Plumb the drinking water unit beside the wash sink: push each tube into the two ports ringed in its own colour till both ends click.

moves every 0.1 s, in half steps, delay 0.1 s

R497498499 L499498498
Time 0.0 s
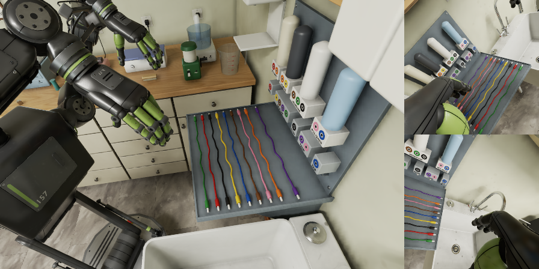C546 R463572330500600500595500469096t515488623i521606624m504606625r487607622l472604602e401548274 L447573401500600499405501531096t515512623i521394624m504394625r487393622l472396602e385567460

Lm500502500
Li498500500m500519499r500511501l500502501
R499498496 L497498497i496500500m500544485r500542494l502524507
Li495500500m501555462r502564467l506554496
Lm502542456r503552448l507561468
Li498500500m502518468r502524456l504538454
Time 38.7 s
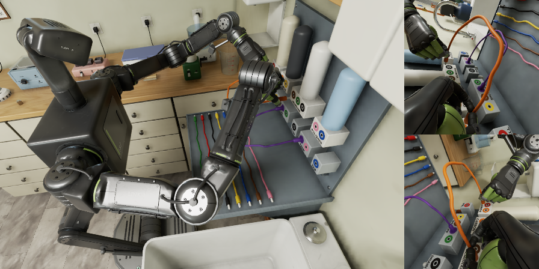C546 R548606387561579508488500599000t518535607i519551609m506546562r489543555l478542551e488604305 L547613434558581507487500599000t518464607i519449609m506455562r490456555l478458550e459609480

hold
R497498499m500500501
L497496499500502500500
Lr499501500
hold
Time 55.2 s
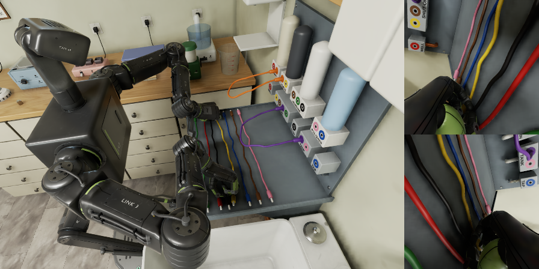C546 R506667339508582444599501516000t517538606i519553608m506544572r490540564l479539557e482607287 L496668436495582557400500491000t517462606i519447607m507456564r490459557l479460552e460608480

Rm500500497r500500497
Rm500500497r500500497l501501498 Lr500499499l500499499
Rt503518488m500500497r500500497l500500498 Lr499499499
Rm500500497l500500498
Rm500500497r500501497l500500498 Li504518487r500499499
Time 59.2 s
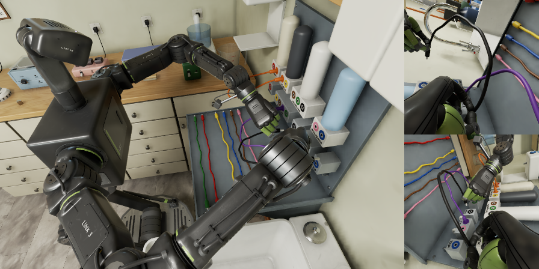C546 R552611332561579507489500599000t517538606i519553608m507545563r490543556l478541551e466592267 L551636382559581499488511599000t518462607i519447608m507455563r490457555l478458550e470594461

R515498505499500498500 L515498505t502487492i503512492m500500499
R505498502 L505498502t501490494i502510494
L499498503
hold
Lm500500501
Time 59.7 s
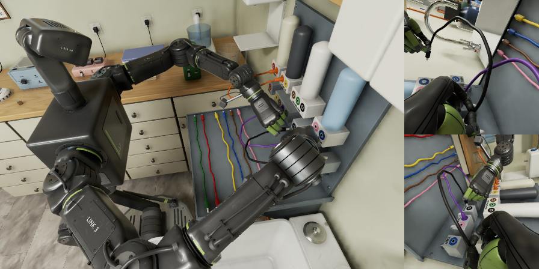C546 R555611332561579507488500599000t517538606i519553608m507545563r490543556l478541551e468592269 L553637382559581498488511599000t517462607i519447608m507455562r490457555l478458550e471596460

hold
hold
R497496503 L498496505
hold
L498498505
L497498503
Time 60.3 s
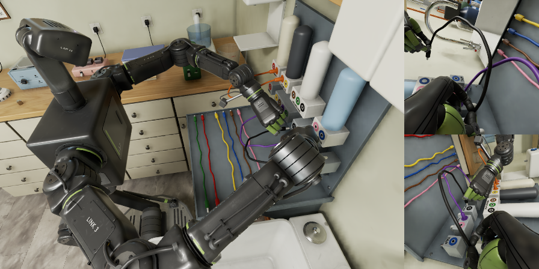C546 R555611332561579507489500599000t517538606i519553608m507545563r490543556l478541551e468592269 L554636383559581499488511599000t517462607i519447608m507455563r490457555l478458550e470596461

hold
hold
L503494501
L508490499
L509492501
L510496503
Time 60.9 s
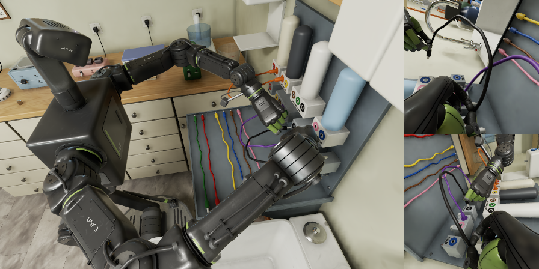C546 R555611332561579507489500599000t517538606i519553608m507545563r490543556l478541551e468592269 L555635383559581498488511599000t517462607i519447608m507455563r490457555l478458550e471596459

L514496503
L516496502499500498500
L513498499501500491500
L510498498502498484500e499496498
L513498501501498480500t501488493i502511493e500494500
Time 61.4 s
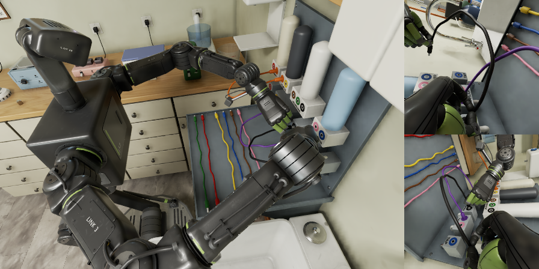C546 R554611332561579507489500599000t517538606i519553608m507545563r490543556l478541551e468592269 L559635382563577499488510599000t518463606i519448608m507455563r490457555l478458550e472597457

L521500505501498480500t502486492i503513492
L529502508t502484491i503514490
L534502510t502482490i503516489
L540500514500498496500t502480489i503517489
R505502502 L540502514i504517489
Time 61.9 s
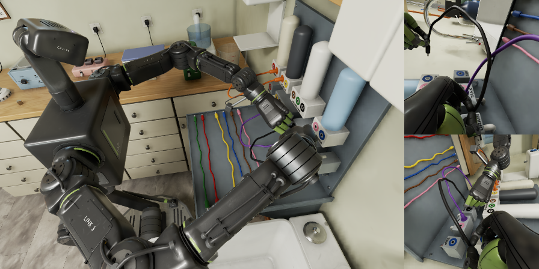C546 R553610332561579507489500599000t517538606i519553608m507545563r490543556l478541551e468592269 L562635383569572500488511599000t518463605i519448607m507455563r490457555l478458550e472598456

hold
hold
L521500511
L509498507
L497498503
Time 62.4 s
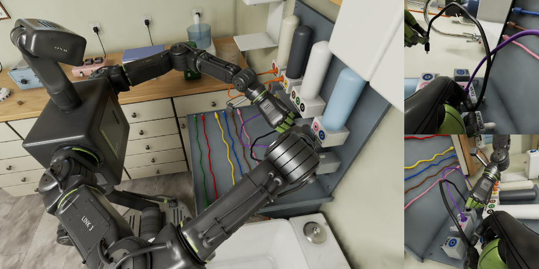C546 R554610332561579507489500599000t517538606i519553608m507545563r490543556l478541551e469592269 L562635382570571501488511599000t518463605i519448607m507455563r490457555l478458550e472598457

L486496501e494482511
L486498501t503479488i504517488
Li504518487
L489496500t503481488i504517488
Lt503480486i504519485
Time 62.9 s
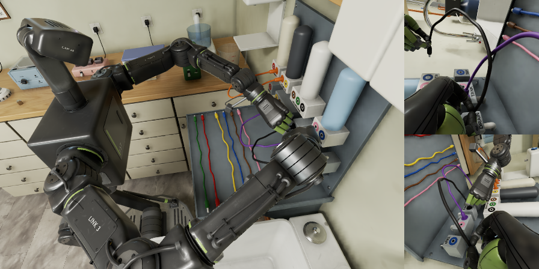C546 R555611332561579507489500599000t517538606i519553608m507545563r490543556l478541551e468592269 L561635383570571501488511599000t517462607i519448609m507455563r490457555l478458550e471595458

Lt503479486
Lr500500501
Lt502484489i503514489m500501502r500501502l500501501
L488498498t501496495i501502495m500501506r500502506l501502505
Lt500505498i499492498m500502508l500501506
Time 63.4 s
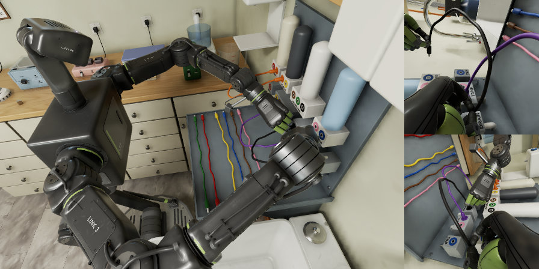C546 R555611332561579507489500599000t517538606i519553608m507545563r490543556l478541551e468592269 L561635383570571501488511599000t517462607i519447609m507455564r490458557l478459551e471595459

L487496499t500507499i498490499m499500507r500501508l501502507
L480494499t500508500i498490500m499500506r500501505
L475488501t500504501i499496501m500500502r500501504
L464476501m500500502l500500501
L456460502t500499500r500500501
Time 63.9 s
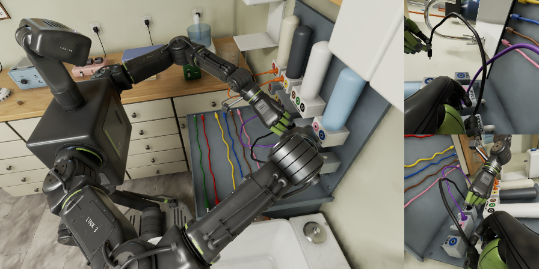C546 R554611332561579507489500599000t517538606i519553608m507545563r490543556l478541551e468592269 L556634382570571501488511599008t517469606i518437608m506456573r490460566l479461559e469592461

L457434500498500501500t500499500i500501500e484456513
R495496504 L464410497495498504500m500500501e483452507
R493496516 L469398497493498505500e484458504
R492496533 L472398505493500505500e483466507
R488494567498498501500 L479416534493500505500
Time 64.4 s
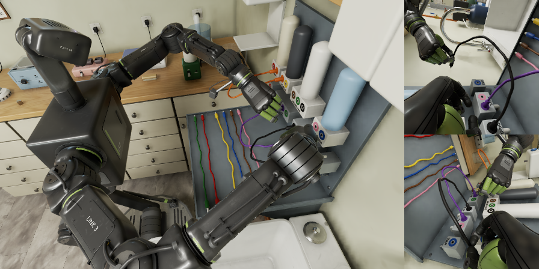C546 R554611335561579507489500599000t517538606i519553608m507545563r490543556l478541551e469591270 L546610381568573498487515598006t517468606i518437608m506456574r490460566l479461559e464580465

R482490597499498503500e526478539 L485438566493498505500
R482488612e530472548 L490460584495498504500
R481490615e529474553 L494474588494500502500
R484492607501500502500e532480560 L494490588496500501500
R489492599501500502500e532482565 L492496589497500503500
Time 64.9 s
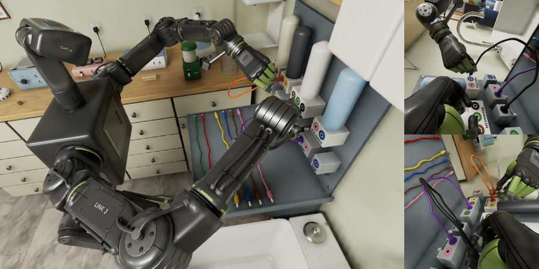C546 R550609364559580507488500599000t517538606i519553608m507545563r490543556l478541551e476585283 L544600403566575495486519597006t517468606i518438608m506456574r490460566l479461559e456582478

R497498579e527488558 L493496586
R503504557500500500500e520494546 L494498584498498501500
R505508535 L493500569498498501500
R502510523 L495500553498500501500
R501510513 L498500537
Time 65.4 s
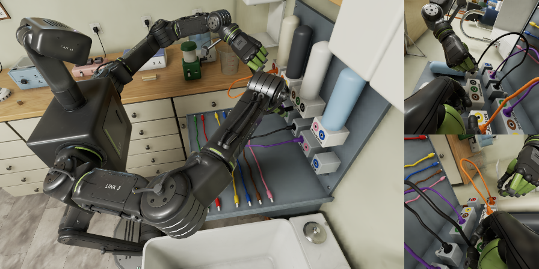C546 R550610378559581506488501599000t517538606i519553608m507545563r490543556l478541551e481583293 L542600422565575494485521597006t517468606i518438608m506456574r490460566l479461559e449588488

R500506504 L498498522
R500500500 L497498510
hold
R497498497501500502500
R497498497
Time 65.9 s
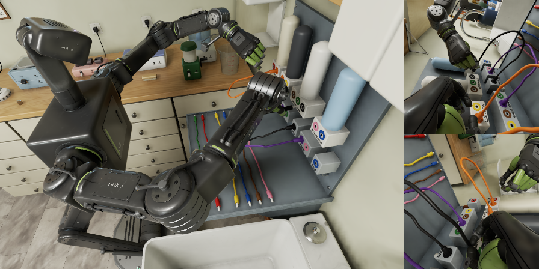C546 R551612380559581507488501599000t517538606i519553608m507545563r490543556l478541551e482584294 L542600427565576494485521597006t517468606i518438608m506456574r490460566l479461559e448589489

hold
hold
hold
L497498497
R497498497 L498498494
hold
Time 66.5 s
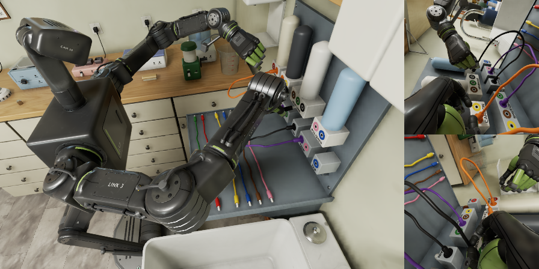C546 R551612380558581507488500599000t517538606i519553608m507545563r490543556l478541551e482584294 L542601426565576494485521597006t517468606i518438608m506456574r490460566l479461559e448589489

R499498496
hold
hold
hold
R504502500
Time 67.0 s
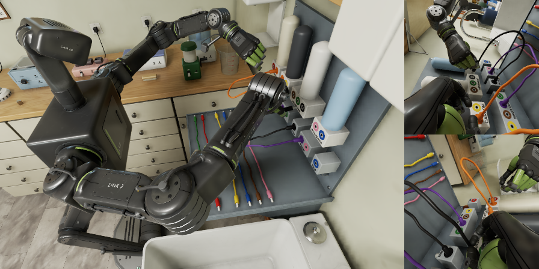C546 R551612379558581507488500599000t517538606i519553608m507545563r490543556l478541551e482584294 L543601426565576494485521597006t517468606i518438608m506456574r490460566l479461559e448589489

R512506504
R517506504
R516502502
R515500500
R515498500499500498500
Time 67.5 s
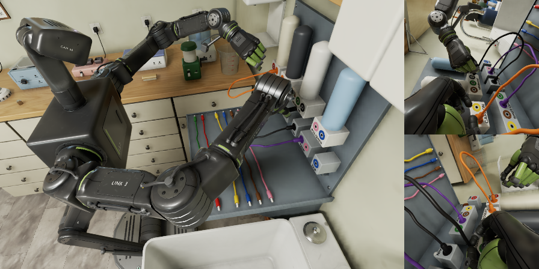C546 R556613380558581507488500599000t517538606i519553608m507545563r490543556l478541551e483586298 L543601426565576494485521597006t517468606i518438608m506456574r490460566l479461559e448589489

R512492497501500491500
R509488496502500484500
R515490494503500480500
R519498495502500482500
R528502493502502488500i504481487e501502504
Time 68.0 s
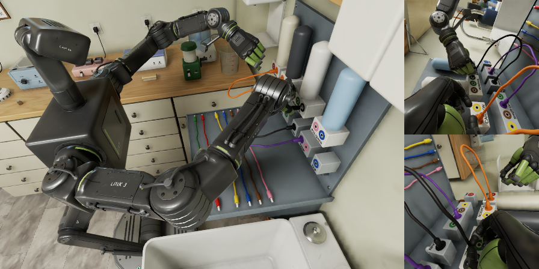C546 R559612380568573508487501599000t517537606i519553608m507545563r490543556l478541551e483587296 L542600426565575494485521597006t517468606i518438608m506456574r490460566l479461559e448589489

R535504495
R537502496
R537504496i504482488
hold
hold
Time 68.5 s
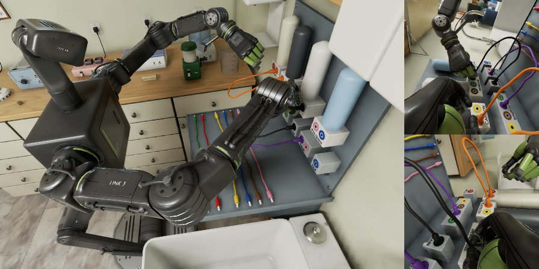C546 R560612380568572508487500599000t518537604i519552606m507545563r490543556l478541551e484587298 L541600426566575494485521597006t517468606i518438608m506456574r490460566l479461559e448590489

R519500495
R506498493t502519491
R493500494
R483498496
R486498497t503519489
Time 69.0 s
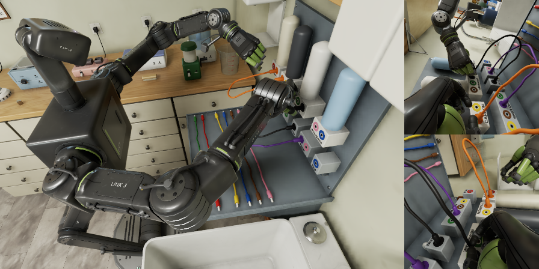C546 R559612380569572508488500599000t517537606i519552608m507545563r490543556l478541551e483586295 L543601426565576494485521597006t517468606i518438608m506456574r490460566l479461559e449590489

Ri504482487
R490498497t503518489i504483488
Rt503520487i504482486
hold
Rt503520487
Rt502514491i503488490m500500503r500499502l500499501
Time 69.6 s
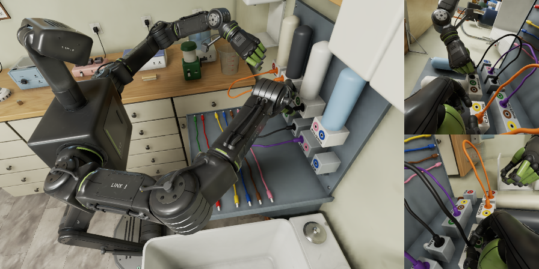C546 R559612380569572508488500599000t517537607i519552609m507545563r490543556l478541551e482586295 L543601426565576494485521597006t517468606i518438608m506456574r490460566l479461559e448589489

R490498497t501503497i500500496m500499506r500499503l501498506
Rt500496500i499509499m499499510r500498508l501498505
R488498498t501494500i499510499r500499505l500499504 L495496498
R485494500t501493501i499509501l500500502 L486496497500498500500
R485486500i500503501m500500502r500500502l500500502 L473498498501496502500
R478478498t500499500m500500502 L455500496501492502500
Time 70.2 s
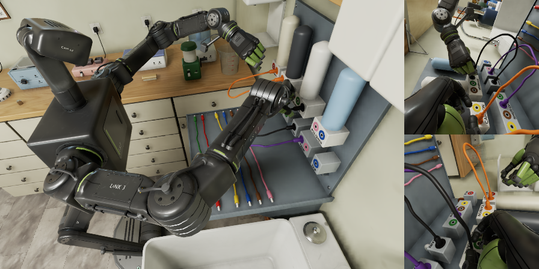C546 R557611380569572508488500599007t518531606i518563608m506544573r490541563l478539557e482585293 L541600426565576494484521596006t517468606i518438608m506456574r490460566l479461559e446589490

R468472495i500499500r500500502l500500502e489478487 L438500496501488504500e458482525
R447478486500504500500t500501500r500500502 L418502498502480506500e445476530
R428490475499508503500 L405502499503472507500e440472528
R414504463500518504500r500499501l501500501 L410504501503468507500
R413516453500530506500 L428506503503468507500
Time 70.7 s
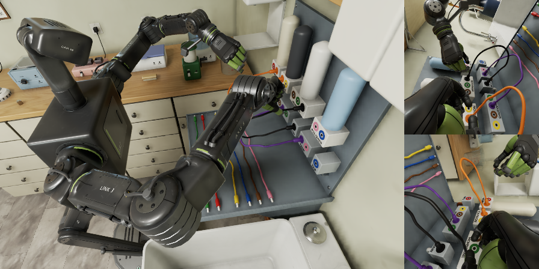C546 R544607376569572504493501600007t518532606i518563608m506544574r490541565l478539559e474578284 L521601426562578507466518592006t517468606i518438608m506456574r490460566l479461559e432583498

R419524448500536506500 L446510506503472507500
R428526449501538508500 L458516508503472507500
R433526451499538509500 L465536509504470509500
R434526453499538509500e474486478 L468558511504470509500
R437528456501538508500e478488483 L469578510503468507500
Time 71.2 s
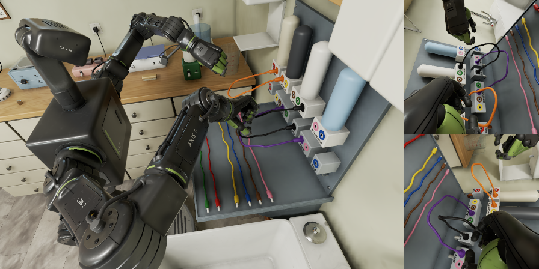C546 R523614361563576482526501597007t518532606i518563608m506544574r490540566l479539560e464574273 L508608429551582525441512580006t517468606i518438608m506456574r490460566l479461559e428581499

R443530458500536506500e485492489 L471590509503464507500
R447538458499536509500e491496495 L471590509504464509500
R454544460499538509500 L473582508504466509500
R459554462498538507500 L471568509503466507500
R465560465498538507500 L471556507503468507500
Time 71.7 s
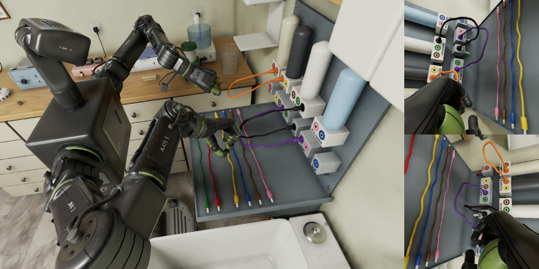C546 R509624349548580463558504582007t518532606i518563608m506544574r490540566l479539560e463573272 L499632432533585542418504557006t517468606i518438608m506456574r490460566l479461559e436584496

R469566465501538508500 L471550507503470507500e534502482
R473570465500536506500 L471550507503472507500e533500480
R474572467498536507500 L471548507503472507500e535502475
R473570470498538507500 L468548506503470507500
R472566472498538507500e531520531 L465546505503468507500
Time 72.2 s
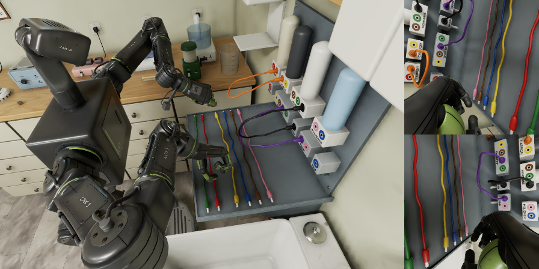C546 R501644339527582449582508557007t518532606i518563608m506544574r490540566l479539560e470579276 L491646435514585551405497532006t517468606i518438608m506456574r490460566l479461559e445586490

R470560478500538506500e531520531 L462544506503468507500
R468546485500534506500e529520529 L463540504503472507500
R468534491500528506500e524516529 L464534501503474507500
R467524494500524504500 L465526499502478506500
R466516496499520503500 L466520496501482504500
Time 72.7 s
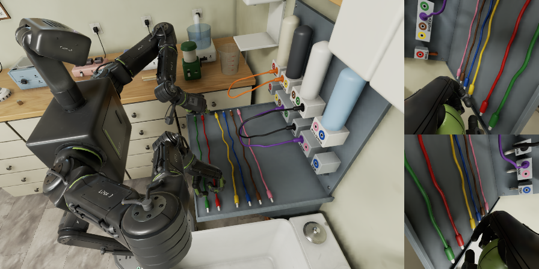C546 R492657334506583444595513529007t518532606i518563608m506544574r490540566l479539560e477583284 L481658436494584554401490505006t517468606i518438608m506456574r490460566l479461559e454590483

R471510498499512503500 L473512496501488504500e517502478
R480502499501506502500 L481504497501494502500e510492481
L490500497
R496498500500502500500 L496500500500498500500
hold
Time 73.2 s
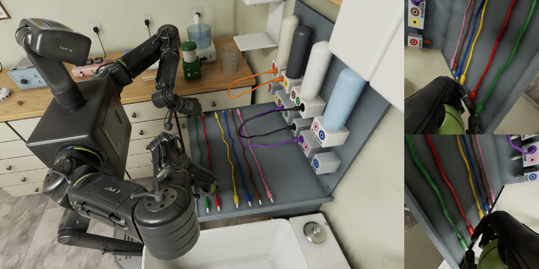C546 R487659334500583444597514521007t518532606i518563608m506544574r490540566l479539560e478584286 L475661435488583554401488497006t517468606i518438608m506456574r490460566l479461559e457590480

L500498500
hold
hold
R505512507502502488500 L504510494501500491500
R510524513503504480500 L510522492502498482500
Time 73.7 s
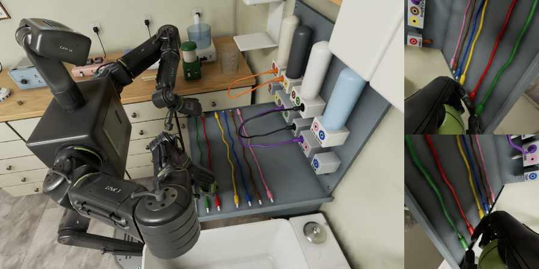C546 R487660334500583444597513520007t518532606i518563608m506544574r490540566l479539560e479585288 L476661435489584554401489497006t517468606i518438608m506456574r490460566l479461559e458590479

R509528512503504481500 L510528494502498482500
R507526508503504486500 L509526496499500487500
R501520504 L503520497500500494500
R498514501 L497514499
hold
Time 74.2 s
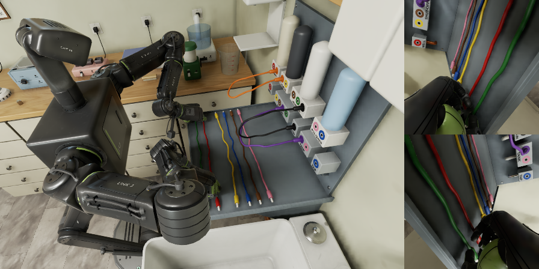C546 R489667337509584446598500518007t518532606i518563608m506544574r490540566l479539560e483591293 L478668434497584555400500496006t517468606i518438608m506456574r490460566l479461559e462596476

Ri500499500 L497502499
hold
hold
hold
R497502499t500505500i501495500 Lt500496500i500505500
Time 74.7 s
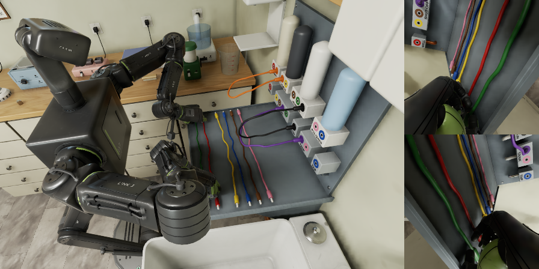C546 R489667337510584446598500518006t518532606i518562608m506544574r490540566l479539560e483591293 L478668434498584555400500495006t517468606i518437608m506456574r490460566l479461559e462596476

R497504499 L497502499
Ri501495500 L497504499t500496500i500505500
R496504500i501494500 Li501506500
L496504500
Rt500496500i501494499 Lt500503500i501506500
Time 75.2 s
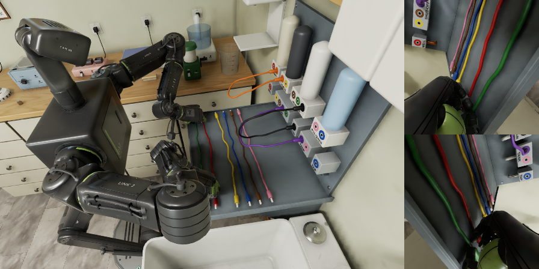C546 R490667337510584446598499518000t518537606i518558609m506544574r490540566l479539560e483591294 L479668433498584555400501495000t517464606i518443609m506456574r490460566l479461559e462596476

Ri501494499 Li501506499
Ri501494499 Li501506499
Ri501494499 Li501506499
Rt500505498i501495497m500500499l500500499 Li501505499
Rt501512494i502490493m500500497r500500497l500500498 Li500502499
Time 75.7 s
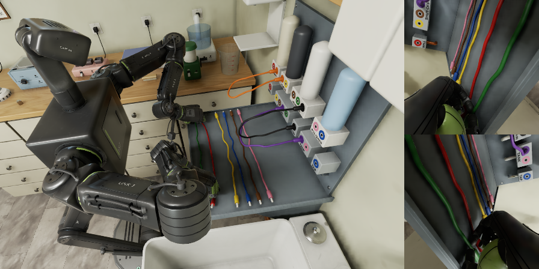C546 R490667337510584447598499518001t518533606i519554609m506544574r490540566l479539560e483591294 L479668433498584554400501495000t517467606i519447608m506456574r490460566l479461559e462596476

Rt502518490i503485489l500500497 Lt501492497i501506496m500500499r500500499l500500499
Rt502518489i503484488m500500497r500500497 Lt502485492i503512491m500500497r500500497l501500498
Ri503483488m500500497r500500497l501501497 Lt503480489i504517488l501499497
Rm500500497r500500497 Li504517488m500500497r500500497
Rt502518489m500500497r500500497l501501498 Lm500500497r500500497l501500497
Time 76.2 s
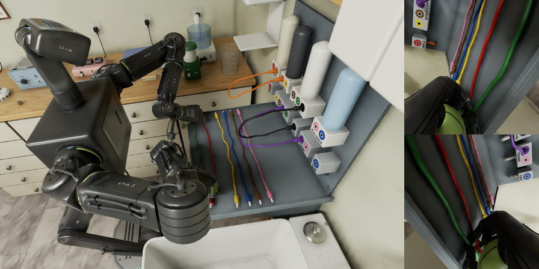C546 R490667337510584447598499518000t518537605i519553607m506544570r490540562l479540556e483591294 L479668433498584554400501496000t517464606i519448607m506456572r490460563l479461557e462596476

Rm500500497r500500497l500500498 Lt503482489m500500497r500500497l500500498
Rm500500497l500500498 Li504518487m500500497r500500497l500500498
Rm500500497r500501497l500500498 Lm500500497r500500497l500500498
Rm500500497l500501498 Lt503481488m500500497l500499498
R497502497 L494500502m500500497r500499498l500499498
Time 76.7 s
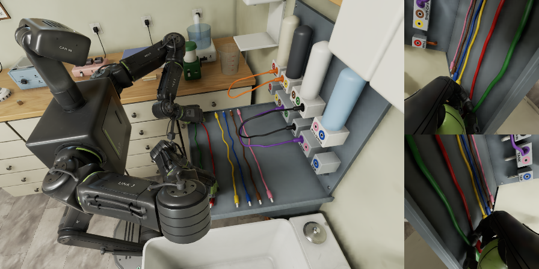C546 R490667337510584447598499518000t518537606i519553608m506544565r490541557l479541552e483591294 L479668433498584554400501496000t517464606i519448608m507456566r490460559l479460553e462596476

R497492497m500501498r499501499 L496492501501500502500m500500497r500499498
R501478497l500501499e493478492 L500478500l500499499e494480502
R510456498500500500500i504482487r499502499e486464486 L507460502i504518486m500499498r499499499l500499499e489452500
R518444502501496497500 L515446500502504499500e483434500
R525446503499486498500t502519489 L525442499502514499500r499499499e472440511
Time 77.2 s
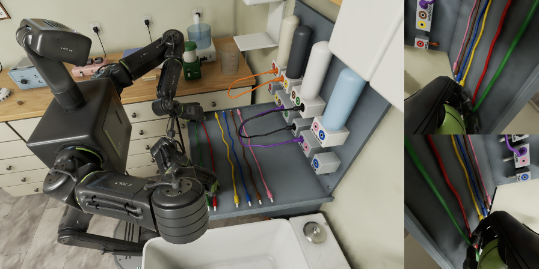C546 R491661337510584446598500518000t518537606i519553608m506545563r490542556l478542551e481585291 L480662433498584555400501496000t517464606i519449608m507456563r490459557l478459551e460587476

R531456503499476498500 L531450496503524501500r500498499e467458526
R536470503499468498500 L535464497503532501500e467480530
R536480503499464498500 L536476494503536501500e470500533
R534480504499462496500t503519488 L533480491503536503500
R529472503499462496500 L531476486504536500500
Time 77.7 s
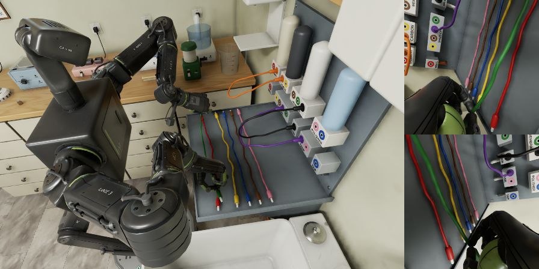C546 R501652338525583450590499543000t517537606i519553608m506545563r490543556l478542551e473581279 L490652432512583555403499522000t517464606i519449608m507455563r490457556l478458551e452582483

R522458500499464498500 L530472478504536500500
R515440500499464498500 L527470466503538501500
R513426499499462498500e438482447 L524468458503536503500
R513418499499462498500e437484450 L520466453503536503500
R513412499499462498500e441494454 L519468450503536501500
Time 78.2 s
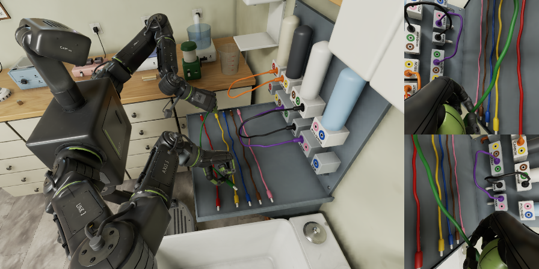C546 R508637339542582461570499572000t518537606i519553608m506545563r490543556l478542551e458577265 L499644424529581551416496554000t517464606i519449608m507455563r490457556l478458551e449578483

R515414500499462498500e449498464 L521470449503536501500
R520418501499464496500e459498473 L524472452503536501500
R522424500499464496500 L530476456503536501500
R526436501499462498500 L537482462503536503500
R533448502499462498500 L541488469501536504500e506498493
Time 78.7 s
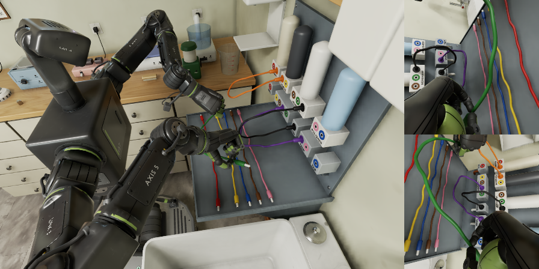C546 R515614339555581479538498593000t518537606i519553608m506545563r490543556l478542551e448577258 L509637409545580540442492581000t517464606i519449608m507455563r490457556l478458551e451575480

R540462504497462497500 L549492476501538502500e506502493
R545472504497462497500 L557496480503538501500
R549478504499464496500 L561498480503536503500
R558478505499464496500 L568496477503536503500
R569484507497468497500 L580496473503534501500
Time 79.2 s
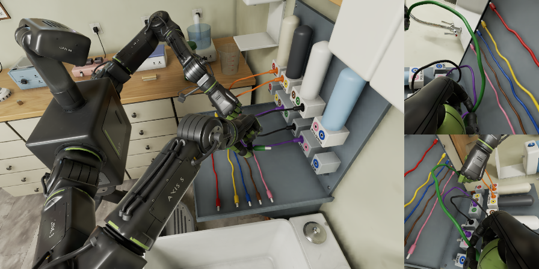C546 R527607341561579496508499600000t518537606i519553608m506545563r490543556l478542551e453580260 L523636403553581526469489595000t517464606i519449608m507455563r490457556l478458551e455577476

R577488510497474497500 L587498474502528499500
R577494510499482498500e552500544 L583498487502518499500
R570498509499488498500e545500543 L573498499500510500500
R557498508 L556498506499506498500
R542498507499498498500 L540498510501504497500
